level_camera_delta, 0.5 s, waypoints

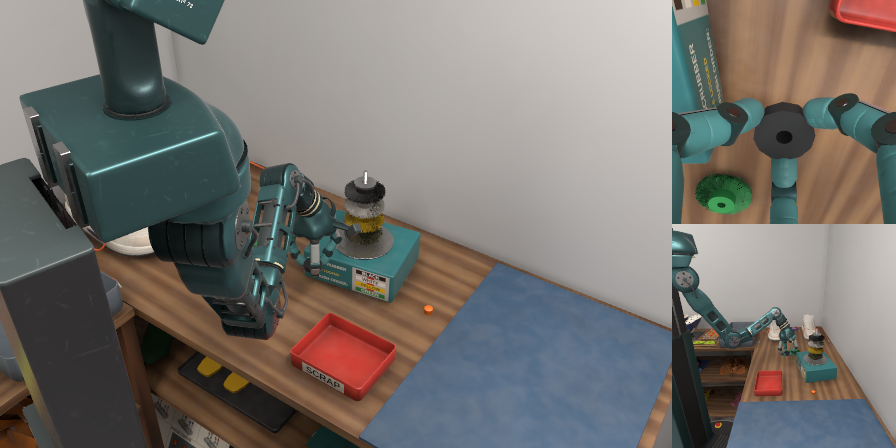R -44 938 1115, -1 100 0, -83 -1 -57, 32, tips 0 -24 152, 20 11 152, -23 13 152. Base. Camera 1839, 0 60 80, 100 0 0

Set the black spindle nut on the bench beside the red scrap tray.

R491593489500507500484t500512495i484487491m516487492 B500500500
